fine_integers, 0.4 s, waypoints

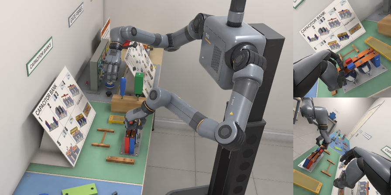R 527 -190 244, 9 19 -98, 42 88 21, 59, tips 17 9 124, 27 84 125, 6 84 125, -13 40 66. L 476 48 103, -4 -3 -100, -95 30 3, 0, tips 17 -36 107, 25 -55 109, 6 -44 72, -13 -40 64. Base. Camera 799 1281 1056, -25 -82 -52, -97 25 6
52729,-18982,24371,6792,30050,3211,5856,1666,903,12389,2695,8423,12509,560,8395,12474,-1314,4046,6616,47642,4827,10298,18317,-24885,-68,0,1738,-3573,10726,2467,-5510,10866,560,-4360,7233,-1314,-4012,6449,0,0,0

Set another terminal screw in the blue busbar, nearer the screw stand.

52726,-18989,24368,6791,30051,3213,5894,1661,823,12340,2724,8464,12507,560,8413,12477,-1326,4030,6609,47691,4836,10030,18320,-24885,-70,0,1773,-3682,10688,2473,-5385,10805,560,-4354,7306,-1310,-4014,6440,-2,0,-3
